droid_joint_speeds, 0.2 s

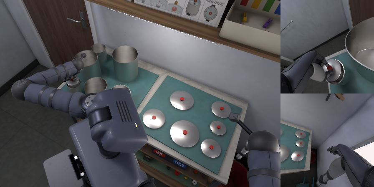R joints -12 137 33 114 110 -57 50, 487 -235 436, 0 0 -100, 100 0 0, 96, tips 15 -12 123, 21 106 124, 4 106 125, -13 107 122, -28 104 102. L joints 85 138 -104 117 49 -86 118, 54 684 140, 3 5 -100, 67 -74 -2, 4, tips 18 -34 124, 15 -61 125, 7 -45 63, -10 -43 56, -22 -42 51. Torso joints 729. Base. Camera 8 -252 1113, 31 51 -80, 86 -51 1

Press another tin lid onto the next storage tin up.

[-0.01, 0.00, -0.02, 0.03, -0.03, 0.03, 0.03, 0.00, 0.000, 0.000, 0.000, 0.000, 0.000, 0.000, 0.000, 0.000, 0.000, 0.000, 0.000, 0.000, 0.000, 0.000, 0.000, 0.19, -0.09, -0.40, -0.11, -0.23, 0.14, 0.14, 1.00, 0.000, 0.000, 0.000, 0.000, 0.000, 0.000, 0.000, 0.000, 0.000, 0.000, 0.000, 0.000, 0.000, 0.000, 0.000, 0.012, 0.000, 0.000, 0.00]
